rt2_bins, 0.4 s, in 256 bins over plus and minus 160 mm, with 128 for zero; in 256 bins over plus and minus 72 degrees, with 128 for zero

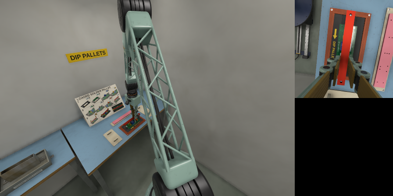R 622 -331 90, -1 -1 -100, 100 1 -1, 21. Base. Camera 39 143 803, 55 -62 -56, -75 -66 0

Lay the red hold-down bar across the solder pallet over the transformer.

0 128 128 121 128 128 128 233 128 128 128
